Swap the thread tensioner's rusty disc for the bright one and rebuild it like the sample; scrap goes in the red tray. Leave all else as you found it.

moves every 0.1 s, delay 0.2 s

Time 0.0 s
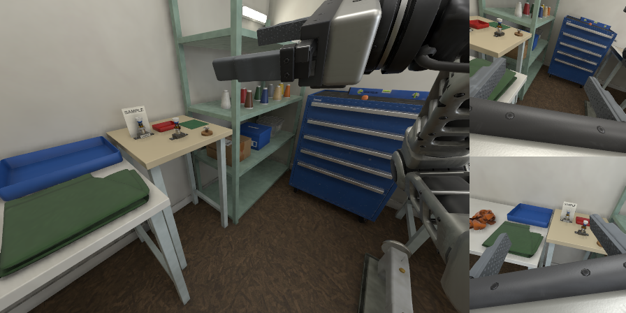C529 R503495312415507552546465581110e592542313 L420529266548507588588498452110e402586179

hold
B505500498
B517500492
B534500485
B547499479
B553499476
B552499476
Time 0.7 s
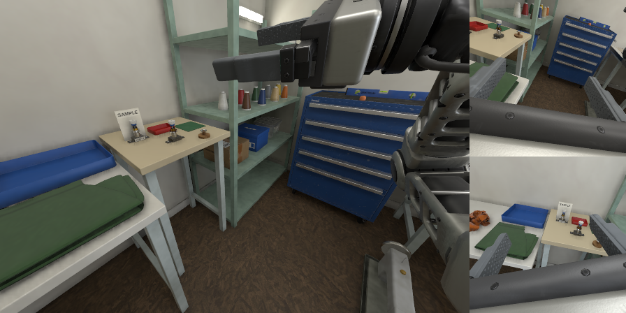C529 R497498313415507552547465581110e586545312 L414532267548507587588498452110e397589177

B545499479
B532499485
B515500493
B504500503
B502500516
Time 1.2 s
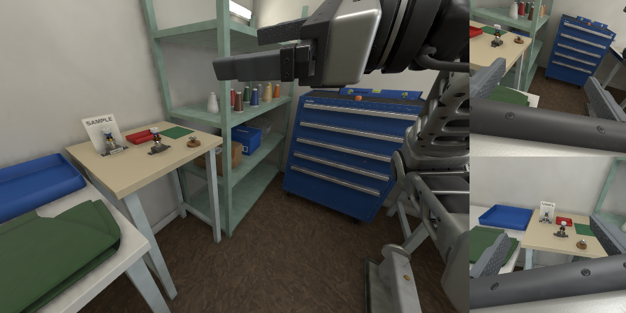C529 R500494313414507551546465582110e589541314 L418528266547507588588498453110e401585178

B507500529
B512500540
L499500500 B515501551
R499500500 B518501560
L499500499 B520501568
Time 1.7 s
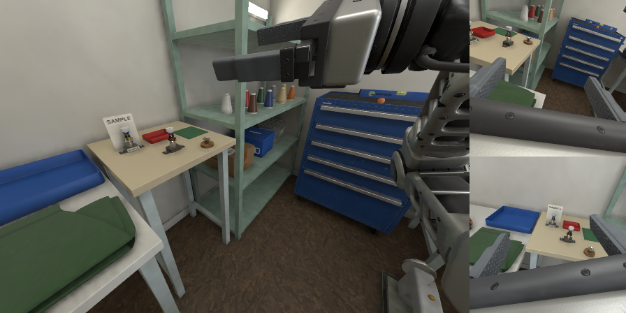C529 R495498312414507550545465582110e586545312 L413533264546507588589498454110e396589178

B522501573
B523502577
R499500500 B523502578
B522501576
B521501573
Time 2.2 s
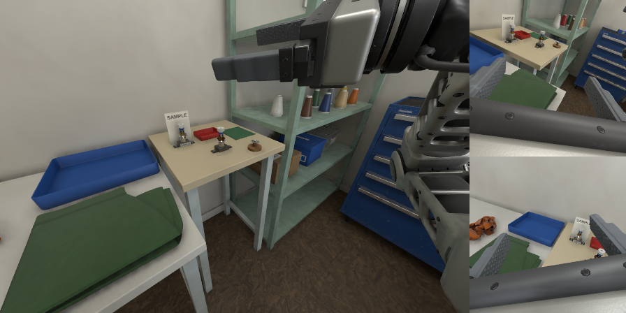C529 R496493312414507550545465582110e588540311 L414527264546507589589498454110e397584179

B520501568
B518501560
B515501551
B511501541
R501500500 B508501529
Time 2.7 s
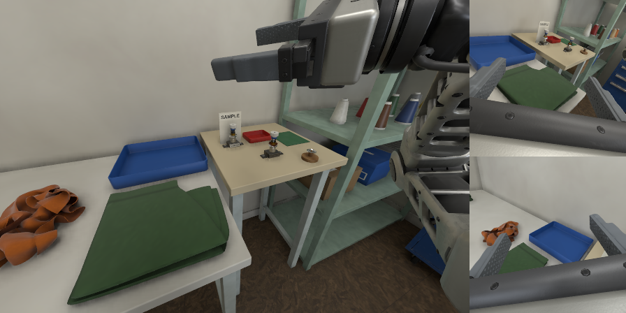C530 R499496312414507551545465582110e590542312 L417530264547507588588498453110e400587179

L501500500 B504500516
R502500500 L501500501
hold
hold
hold
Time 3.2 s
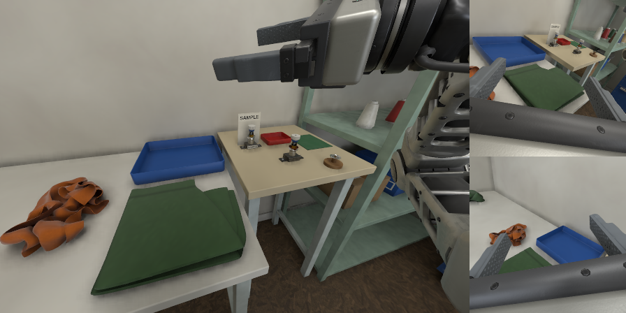C529 R503495312415507552546465581110e592542313 L420529266548507588588498452110e402586179

hold
R507506512486506501460
R515513524472512502460
R521518532463517505460
R523520536460522506474
R524520537459526507500
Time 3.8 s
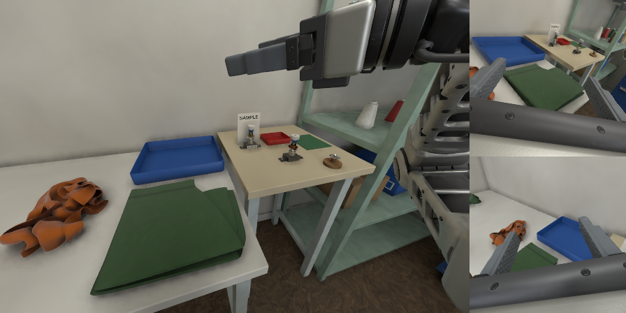C529 R506498317419517556554482582070e593541313 L420529266548507588588498452110e402586179

R525520535460528509500
R525520534462530510500e504488497 Le500500500
R524519533464532510500e509482493
R524518532466534510500e506479494
R524518531468536510500e503481496
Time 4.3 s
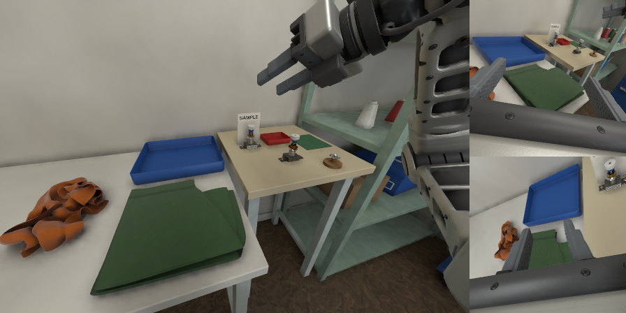C529 R519509336443552563582542539044e594536312 L420529266548507588588498452110e402586179

R523517530470538510500e501480497
R523517530472540510500e499478497
R523517529474541510500e497480498
R522517529475541509500e494482500
R521516528476542508500e489477502
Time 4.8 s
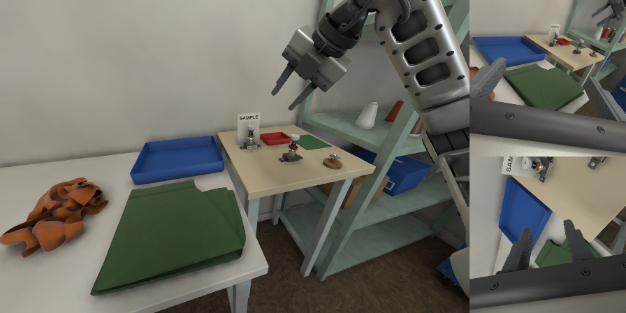C529 R531518353471580553569556454044e596525310 L420529266548507588588498452110e402586179

R521516528477543506500e487476502
R521516527479544505500e483476503
R521517527480545504500e477480507
R521520527481546502500e471483509
R520523525482544501500
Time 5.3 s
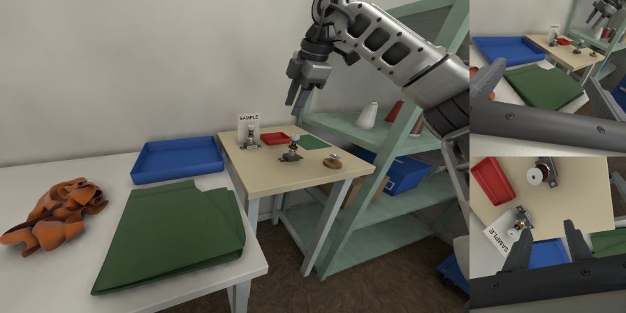C529 R543527368492596527502527404044e590514310 L420529266548507588588498452110e402586179

R515526520486534500500
R510529513491523499500
R505520507496512499500
hold
hold
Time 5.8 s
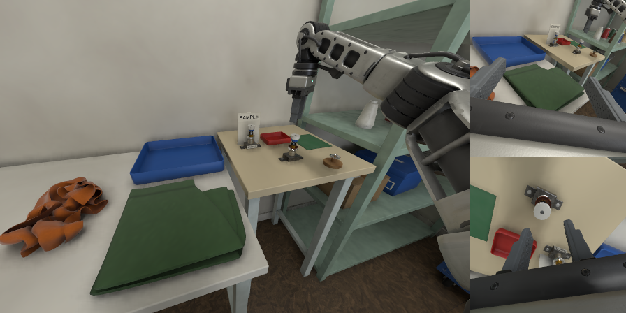C529 R552539379500600501438501421044e576511316 L420529266548507588588498452110e402586179

hold
R502510500500500500500
R505520499500501500500
R506525499500502500500
R504524499
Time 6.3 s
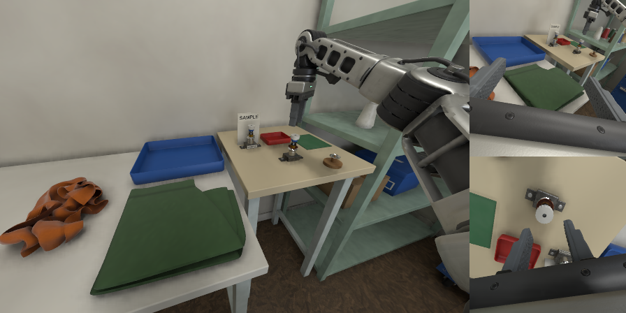C529 R552542380500600500436500423044e576512317 L420529266548507588588498452110e402586179

R501520500
R501515500
R500507500
R500502500
hold
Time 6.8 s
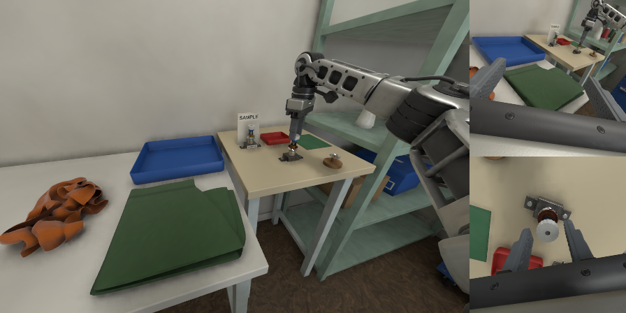C529 R554553380501600500434500425044e582518316 L420529266548507588588498452110e402586179

R500500500500500501460
R500500500500500501460
R500500500500500500467
hold
hold
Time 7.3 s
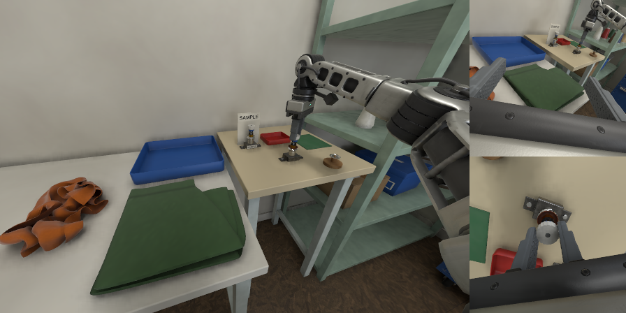C529 R554554380500600500434500425028e583518316 L420529266548507588588498452110e402586179

hold
R500500500500475500500
R500500500500450500500
R500500500500440500500
R500500500500439500500
R500500500500439500500
R500500500500439500500
